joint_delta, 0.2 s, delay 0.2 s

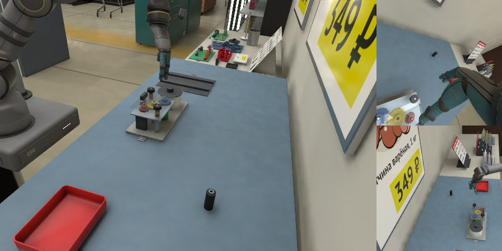R joints -33 29 -1 60 -26 94 89, 492 194 253, -14 14 -98, 51 -84 -19, 81, tips 13 -10 103, 18 89 104, 3 90 105. Torso joints 532. Base. Camera 759 -486 528, -20 81 -55, 95 29 9

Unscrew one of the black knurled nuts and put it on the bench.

R449562495591446496798500 B500500500
